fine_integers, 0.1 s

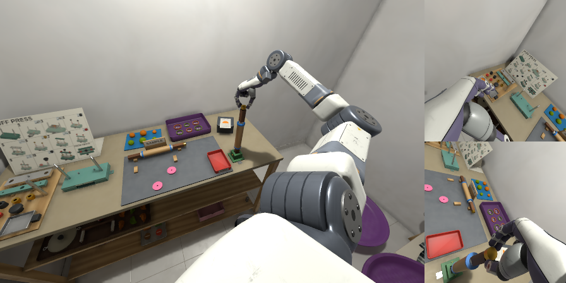R 421 -649 361, 0 1 -100, 97 24 0, 23, tips 15 27 125, 24 65 125, 7 64 126, -10 40 66, -21 39 59. L 540 296 466, 39 -71 -58, -79 -58 18, 96, tips 15 12 123, 21 -106 124, 4 -106 125, -13 -107 122, -28 -104 102. Base. Head -49 42. Camera 105 -63 723, 49 -55 -67, -75 -66 0
42149,-64907,36135,-19319,-24657,-83,2317,1463,2666,12480,2360,6536,12533,668,6430,12559,-1002,4034,6595,-2140,3884,5941,54027,29635,46644,21806,-9756,9848,9600,1503,1196,12309,2112,-10564,12424,397,-10617,12530,-1256,-10691,12154,-2815,-10436,10223,0,0,0,-8511,7403

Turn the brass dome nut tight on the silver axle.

42133,-64886,36107,-17614,-25953,-44,1409,1457,3032,12444,2361,6041,12534,668,5838,12561,-1009,4029,6522,-2088,3895,5922,54018,29660,46635,21804,-9754,9846,9600,1502,1195,12310,2112,-10563,12425,397,-10616,12531,-1257,-10692,12153,-2815,-10435,10223,-2,-5,-4,-8506,7402
